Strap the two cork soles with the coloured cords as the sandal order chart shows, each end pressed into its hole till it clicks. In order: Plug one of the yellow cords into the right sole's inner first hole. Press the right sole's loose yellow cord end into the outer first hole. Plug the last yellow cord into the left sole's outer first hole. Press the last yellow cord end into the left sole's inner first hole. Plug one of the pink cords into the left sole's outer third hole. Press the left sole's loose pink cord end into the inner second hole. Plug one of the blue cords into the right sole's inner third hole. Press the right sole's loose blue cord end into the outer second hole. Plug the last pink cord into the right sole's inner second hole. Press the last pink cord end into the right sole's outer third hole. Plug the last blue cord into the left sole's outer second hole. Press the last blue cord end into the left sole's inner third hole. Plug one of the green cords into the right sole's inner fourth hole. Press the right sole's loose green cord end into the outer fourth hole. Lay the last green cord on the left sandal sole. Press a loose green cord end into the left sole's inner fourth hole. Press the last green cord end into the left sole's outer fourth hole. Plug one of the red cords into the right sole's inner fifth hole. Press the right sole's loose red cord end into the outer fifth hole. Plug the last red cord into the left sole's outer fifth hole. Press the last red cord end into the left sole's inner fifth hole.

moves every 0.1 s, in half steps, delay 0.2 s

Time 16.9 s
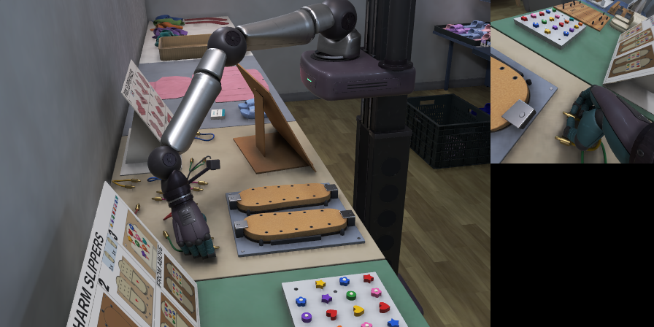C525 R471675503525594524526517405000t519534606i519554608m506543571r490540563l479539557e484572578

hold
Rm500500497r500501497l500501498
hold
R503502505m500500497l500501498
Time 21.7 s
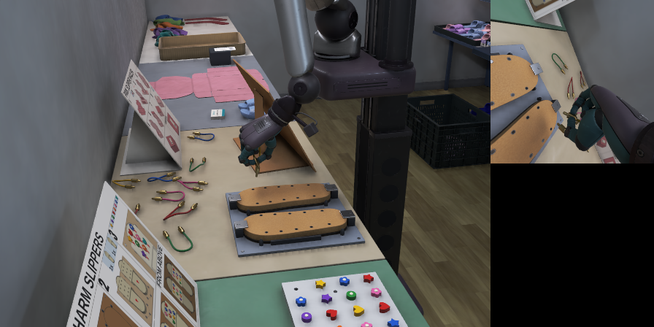C525 R499642551487590541407504463001t517534607i519554608m507545563r490543555l478542551e518510569

R506564501t501514492i504484488
R499562504508504502500t500511494i503486490m500500499
R495558505t500510495i503487491
R490548506500500500500t499506497i502490494
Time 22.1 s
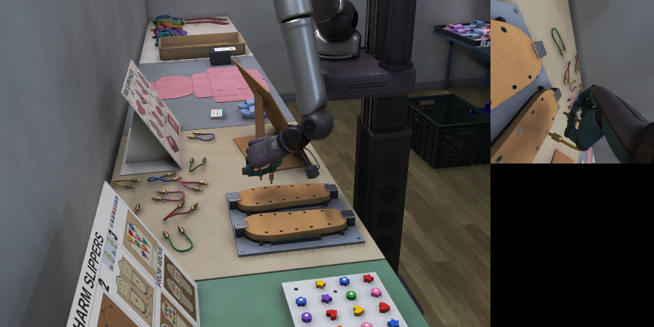C525 R501650552486575565402500479001t517534607i519554608m507545563r490543555l478542551e520527554

R490534508
R492518506i502490493
hold
hold
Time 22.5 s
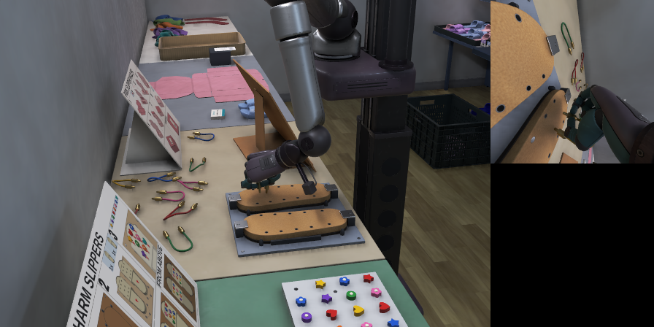C525 R499660553486574566402500479001t517534607i520554609m507545562r490543555l478542551e518535551

hold
R500500492511500505500
R500502482523500507500
R500504473531500509500
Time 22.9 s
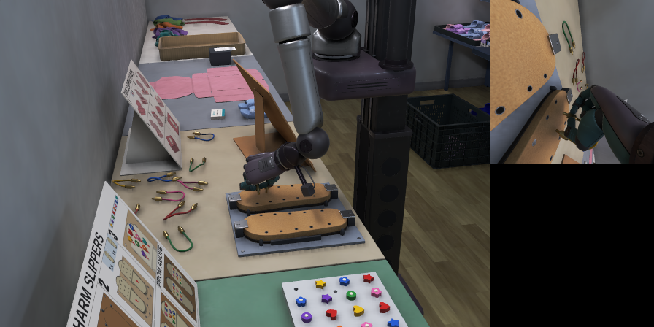C525 R499660554486574565402500479001t517534607i519554609m507545562r490543555l478542551e518536551

R500504471533500510500
R502506472534498512500
R502508474532498511500
R502508482523498507500
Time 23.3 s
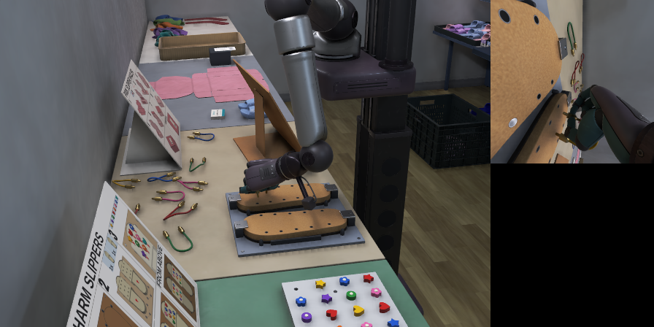C525 R498660550483563576402499479001t517534607i519554609m507545562r490543555l478542551e521543547

R502508492
R500508498504500501500
R502506500
R502506500
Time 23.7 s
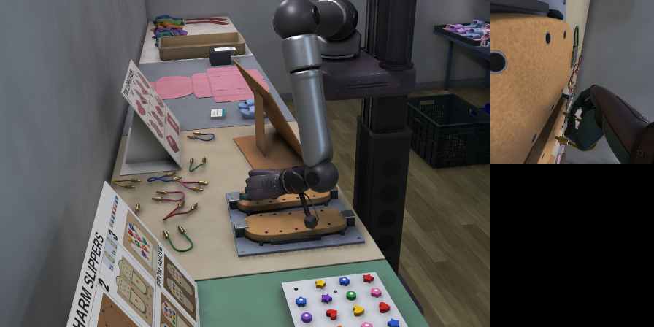C525 R498662547480550584402498478001t517534607i519554609m507545562r490543555l478542551e525552543

R504504501
hold
R504502499
Rt500506497m500500501
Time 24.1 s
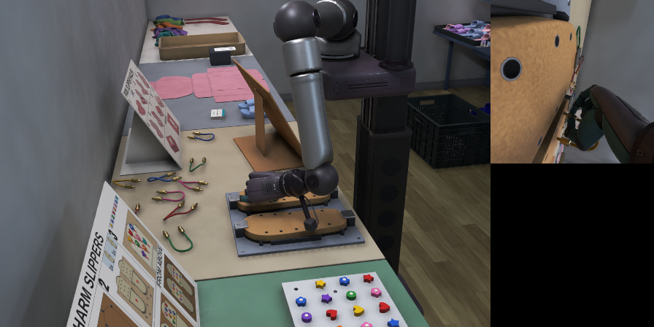C525 R498663546480550584402497478001t517534607i519554609m507545562r490543555l478542551e525553543

R503502497
R503500497t501506497
R503500497
R503500497t502507496
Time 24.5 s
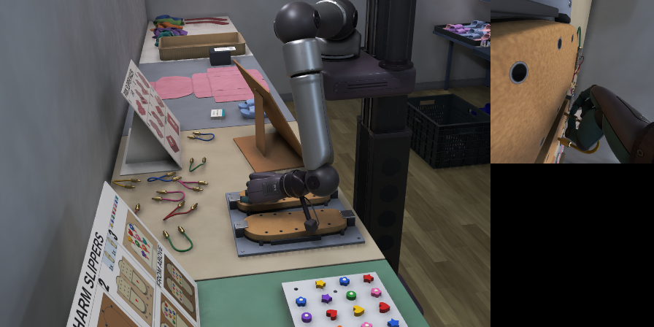C525 R498663546480550584402497478002t516533607i519555608m507545563r490543555l478542551e525554543

R503502495t502509495i503488491
R503502495t502511494i503486490
Rt502513493i504485489
R503502503t502514492i504484488
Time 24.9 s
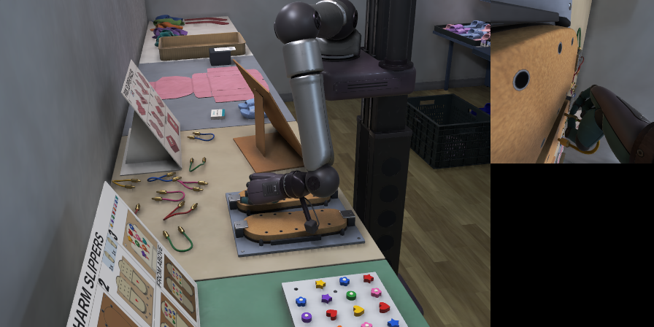C525 R498663545480550584402497478002t516533607i519555608m507545563r490543555l478542551e525554543

R503504507t502516490i504482486
R505504507
R505504503
Ri504483487
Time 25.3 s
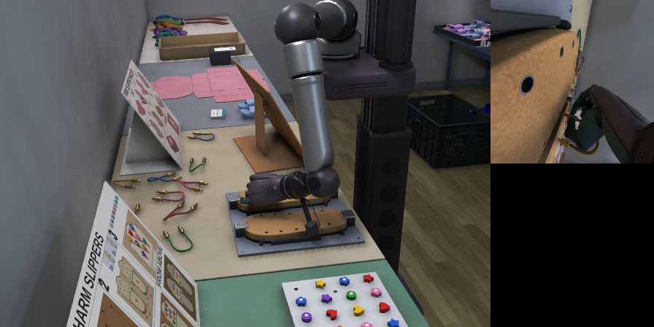C525 R498663545480550584402497478002t517533607i519555608m507545563r490543555l478542551e525554542

hold
hold
hold
Rt503518489i505481485
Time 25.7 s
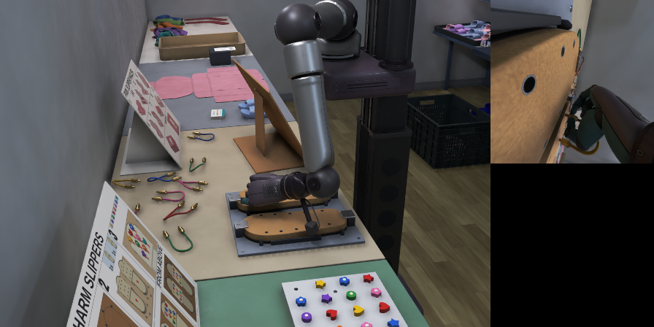C525 R498664545480550584402497478002t517533607i519555608m507545563r490543555l478542551e526555542

R503502503t503519488i505480484
R503504503
R506506501
R505506503
R503506503
R505506503
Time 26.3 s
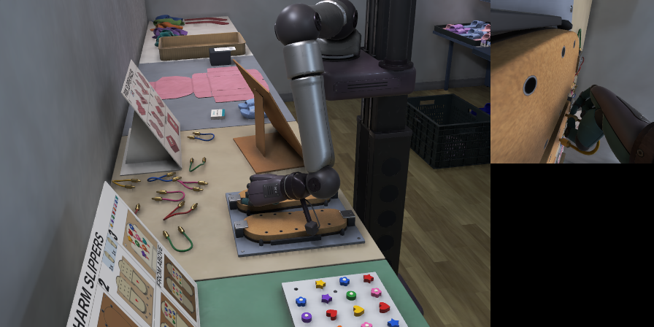C525 R498664545480550584402497478002t517533607i519555608m507545563r490543555l478542551e526555542

hold
R503504503
R502502502t502515492i504484489
R502500502t500505498i501494497
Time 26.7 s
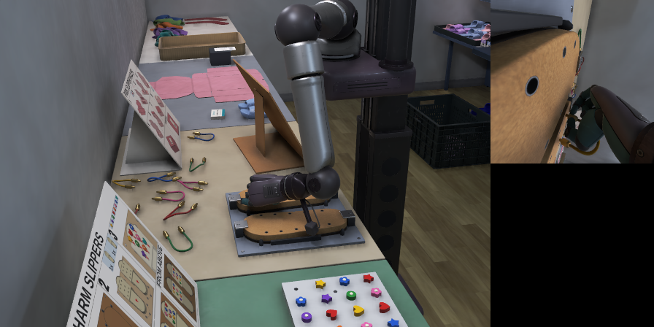C525 R498664545480550584402497478002t517533607i519555608m507545563r490543555l478542551e526555542

R501498504t500499500i500501500
R502490511t500496501i500503500
R500482518t500494501i499505500
R498474518t501495500i499508499m500499505r500498504l500498504
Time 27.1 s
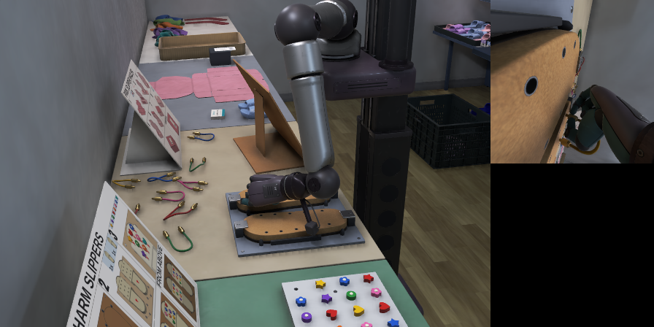C525 R499664545480550584402497478003t517533607i519555609m507545563r490543555l478542551e525555542

R497474512t501501498i499506499m500498507r500499503l500499503
R499480506i500503499m500498507r500498507l501498506
Rm500500506r500499504
Rt500502500m500500504l500500503
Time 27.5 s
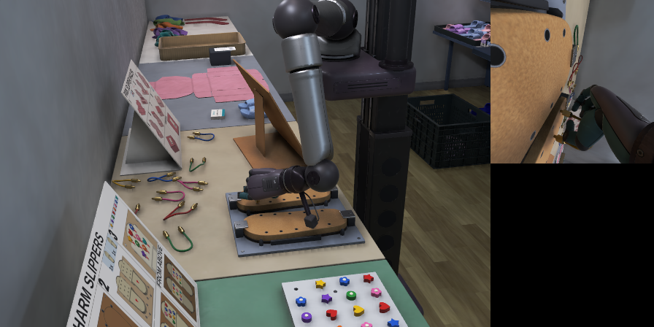C525 R498660547480550584403497478009t517530607i518563608m507543569r490541559l478540554e524550544

Rt500505500i500495500m500500503r500500504l500500503
hold
hold
Rt500502500i501495500
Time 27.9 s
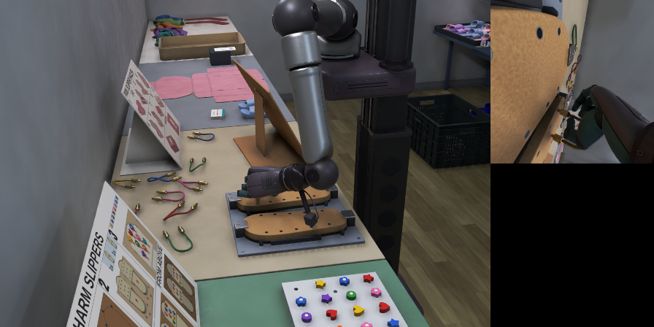C525 R498659547480550584402497478004t517533607i518561608m507543573r490540564l478540558e524550544

hold
Rt500502500i500495500
Rt500497500i500495500
Ri500495500
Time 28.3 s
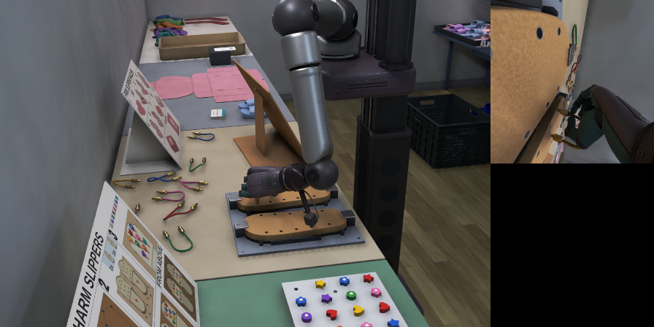C525 R498659547480550584402497478000t517536607i519555608m507543574r490540566l478539559e524550544

Ri501495499
Ri501495499
Rt501508496i501494496m500500499r500500499l501500499
Rt502515493i503489492m500500497r500500497l501500497
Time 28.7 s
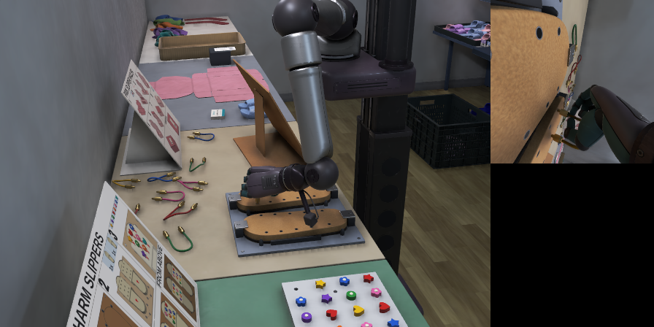C525 R498659547480550584402497478000t517532607i519551608m507543574r490540566l478539559e524550544

Rt501512495i502492494
R502502500m500500497r500500497
R504504499m500500497r500500497l501500498
R504506499m500500497l501501498
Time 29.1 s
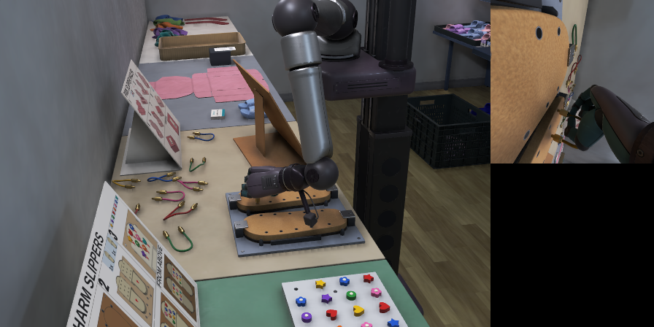C525 R498659547480550584402497478000t518535606i519550607m507543572r490540563l479539557e524550544

R504506501t501512494i502490493m500500497r500500497l500500498
R503508503t502514493i503488491m500500497l500500498
R503510503t502516492i503486490m500500497r500501497l500500498
R506512501t502517491i503485489m500500497l500501498
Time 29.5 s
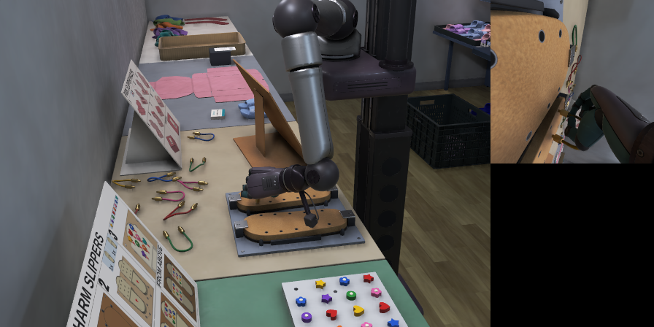C525 R498660547480550584402497478000t518535606i519550607m507544569r490540560l479540554e524550544

R506512501t502519489i504483487m500500497r500501498l500501498
R506514501t503520489i504482487m500500497r500501498
R504516501m500500497l500501499
Rt503519489r499501499
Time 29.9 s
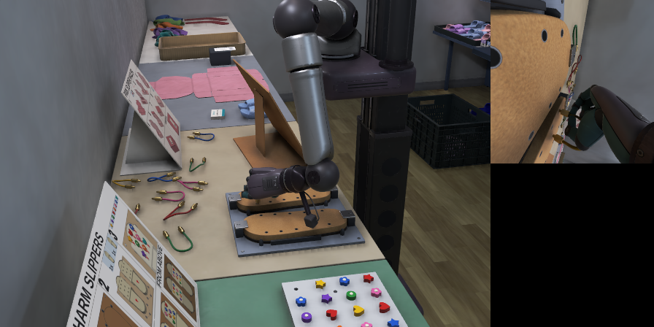C525 R498660547480550584402497478000t517536605i519550607m507544566r490541557l479541552e525551543

Rm500501498r499502499
hold
hold
hold
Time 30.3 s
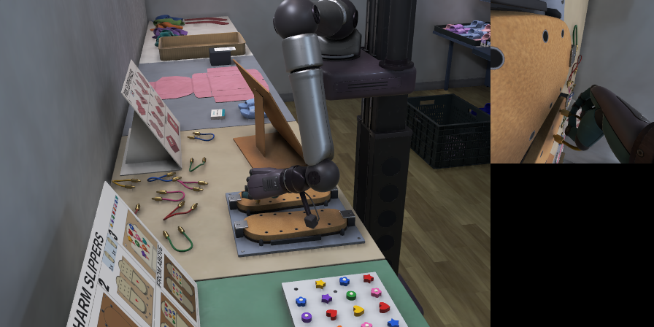C525 R498660547480550584402497478000t517536605i519550607m507545563r490543556l478542551e525551543

R502508500
R500500500i504482487
R500496500t502514493i503489491m500500502r500499502l500500501
R500494500t501504498i500501497m499498506r500499503l500499503
R502494502t501497501i499510500m499499507r500498508l501497506
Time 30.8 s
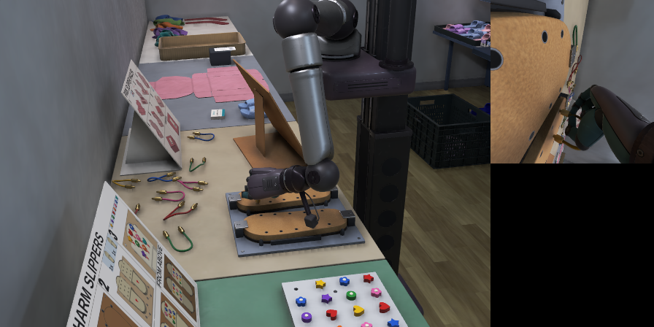C525 R498660547480550584402497478000t517537605i519550607m507545563r490543556l478542551e524551544

Rt500495502i498511501r500499505l501498507
Rt500503502i499502502m500500507r500498507
Rt500504501i500501501r500499504
R502498502i500500499
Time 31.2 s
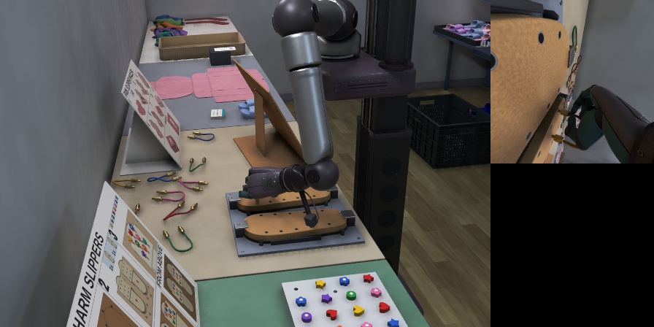C525 R498659546480550584402497478003t518534606i518560607m506544570r490541563l479539558e524550544

Rt500504499i500502499
Rt500504499i500501500
hold
Rt500502498i500497499
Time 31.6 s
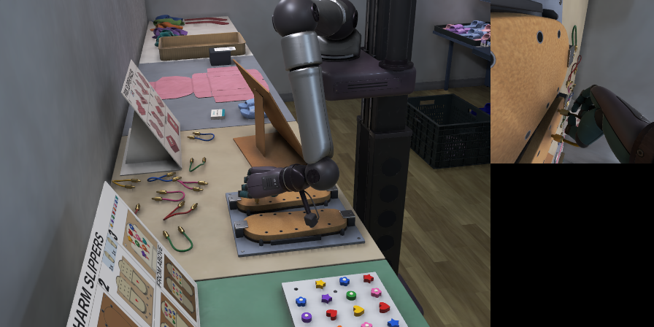C525 R498659546480550584402497478000t517539607i518560607m506544574r490540566l479539559e524550544

Rt502509494i502490495m500500497r500500498l500500498
Rt503516488i503484490r500500497
Rt503516489i503485491m500500497l501500497
Rt503517489i503485491m500500497r500500497
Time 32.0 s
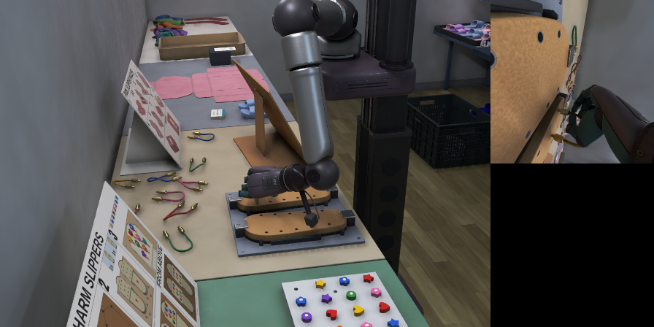C525 R498659547480550584402497478000t517541606i519557607m506544573r490540565l478539558e524550544

R500502500t503517488m500500497r500500497l501501498
R500506502i503485491m500500497l501501498
R502508502t503518488m500500497r500500497l500500498
Rm500500497l500500498
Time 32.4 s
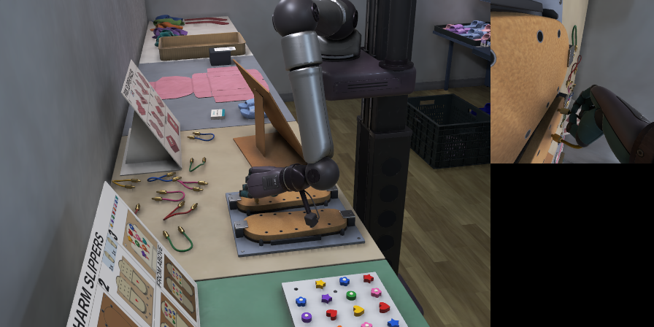C525 R498659547480550584402498478000t517542605i519556606m506544570r490540562l479540556e524550544

R502510500m500500497r500501497l500500498
R504512501m500500497l500501498
R503514503m500500497r500501498l500501498
R503516503m500501498r500501498
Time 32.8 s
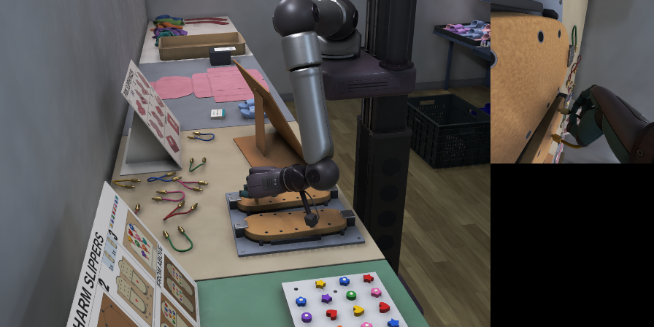C525 R498659546480550584402497478000t517542605i519556606m506544566r490540558l479540553e524550544

R503518503l500501499
R503520503m500501499r500501499
Rr500502499e510514494
hold
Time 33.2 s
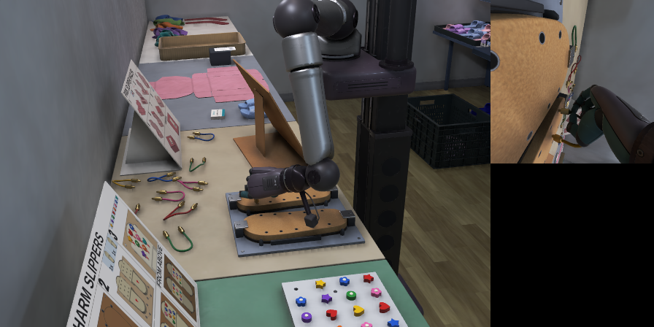C525 R498660546479550584402497478000t517543605i519556606m506545563r490541556l478541551e524551543

hold
hold
R503512505
R501504506r499500500
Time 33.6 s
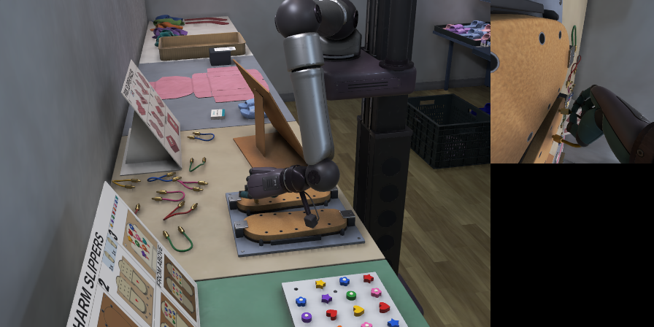C525 R498660546479550584402496478000t517543605i519556606m506545563r490543556l478542551e525551543

R501500506t502511492i502489494m500499503r499499502l500499501
R501498504t501499499i500498499m500499506r500498506l500499502
R501498504t500491501i499504501m500499509r500499506l501498507
Rt499501499i498499500m500499509r500498508l501498507
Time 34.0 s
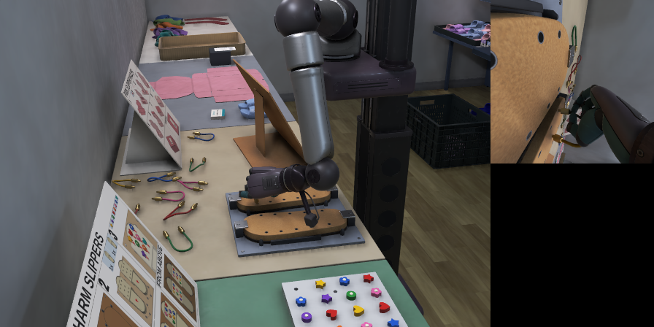C525 R498659547480550584402497478000t518542605i520556606m506545564r490542557l478541552e525550543

Rt501510496i501492497m500499503r500499503l501499504
Rt502517491i502486493m500500497r500500498l500501498
R502500502t502514492m500500497r500500497l501501497
R502504500t502510494i501491495m500500497r500500497
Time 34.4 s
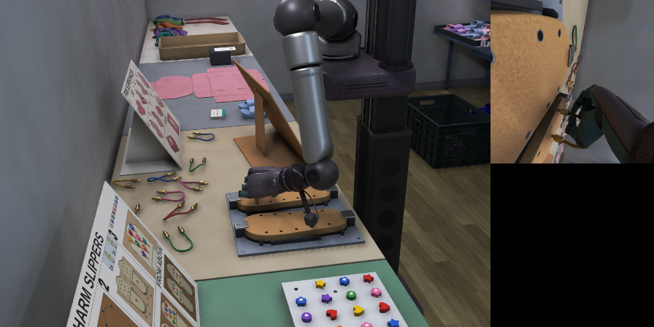C525 R498659547480550584402497478000t517541606i519556607m506543572r490540564l479539558e525550543

R502508500t501512493i499490494m500500497r500500497l501501498
R504510501t501514491i499488493l500500498
R504510501t502515490i501486492m500500497r500501497l500500498
R504510501t503517488i502485490m500500497r500501497l500500498
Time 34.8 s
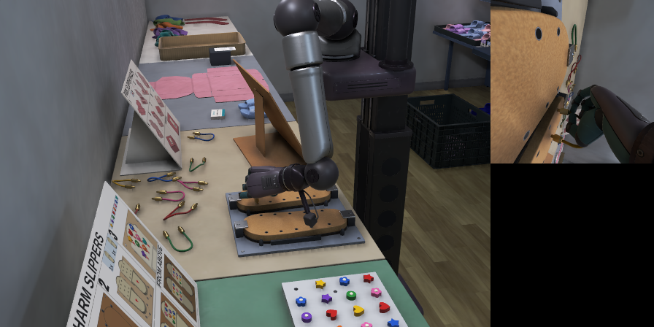C525 R498659547480550584402497478000t518542606i520556606m506544568r490541560l479541554e525550543

R506512501t503518488i502484490m500500497l500501498
R506514501m500501498r500501498
R506516501r500501499l500501499
R504516501m500501499
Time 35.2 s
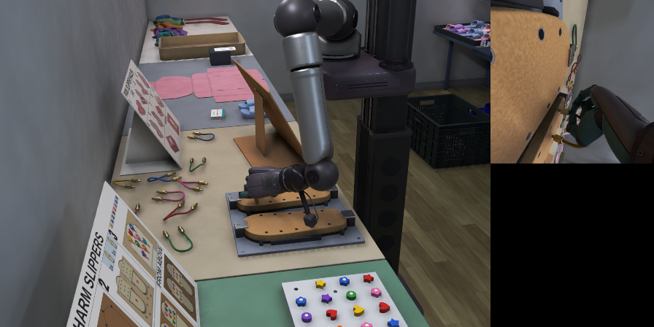C525 R498660547480550584402497478000t517542605i519556606m506544564r490541557l478541552e525550543

Rr500501499
hold
hold
R504506501t503515490i503485492m500500501r499500501
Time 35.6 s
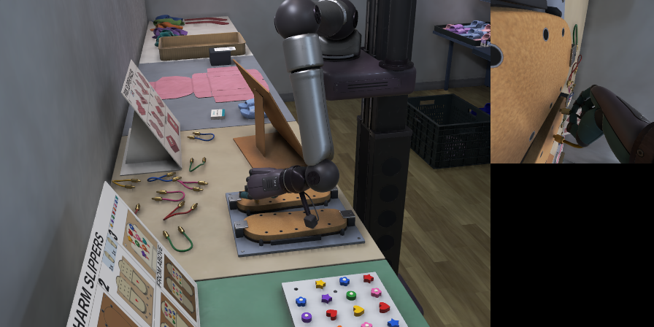C525 R498660547479550584402497478000t517542605i519556606m506545563r490542556l478542551e525551543

R502500502t502506495i501493496m500499505r500498503l500500502
R502498500t501490500i499506500m500499509r500498506l501498504
R503496497t501487501i499510501m500499509r500498509l501497507
R505490489t500486502i498511502
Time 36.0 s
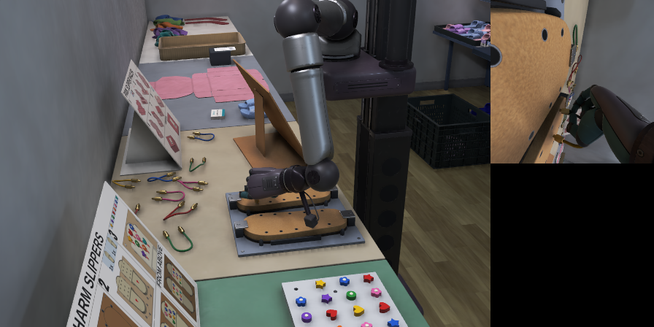C525 R498660547480550584402497478000t517540605i519556606m507544567r490541559l478541553e525550543

R506482483498500500500t500491502m500500503l500499504
R508464475482500496500t500497500i500502500m500500502
R509450469463500490500r500500501l500500501
R510444465446500484500i500499500
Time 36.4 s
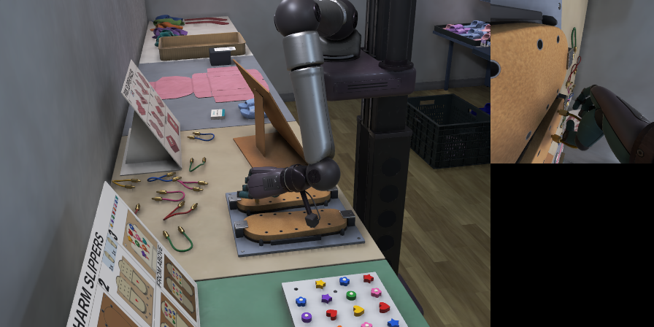C525 R499659545480551584402497478013t517527607i517567608m507543573r490540565l479539559e525550543

R512452466440500482500
R510468476454500485500
hold
hold
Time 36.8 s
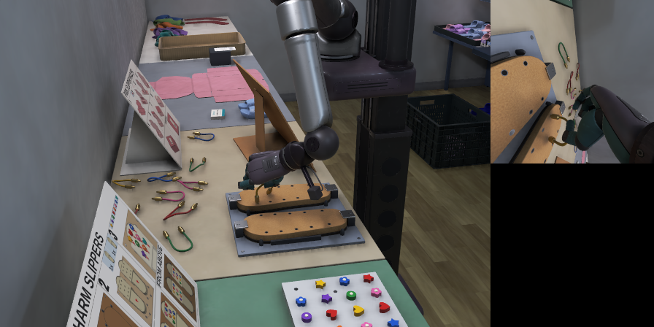C525 R500651538485574566402499478012t518528606i517566608m507543574r490540566l478539559e522534550

hold
hold
hold
hold
R502500502
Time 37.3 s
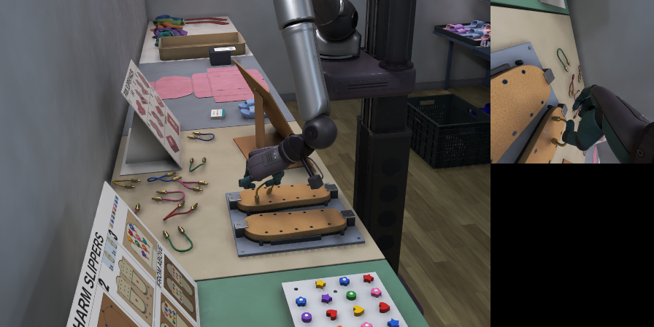C525 R501650537487579560402500478012t518528606i517566608m507543574r490540566l478539559e521529553

R500502502
hold
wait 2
R495496513504510501500
R489494520506518501500
